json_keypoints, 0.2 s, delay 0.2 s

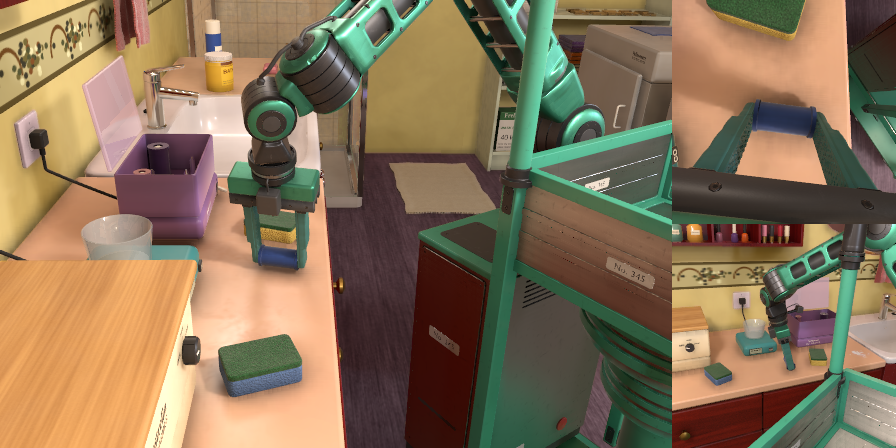R 323 522 27, 21 -16 -97, -68 -73 -3, 63. Camera -490 962 530, 75 -50 -43, -55 -83 2
{"arm": {"points": [298.6, 541.2, 142.7, 351.9, 552.7, 28.0, 295.0, 491.7, 25.8]}}

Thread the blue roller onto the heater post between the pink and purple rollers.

{"arm": {"points": [296.2, 539.2, 136.9, 347.8, 549.3, 21.9, 293.7, 491.1, 20.0]}}
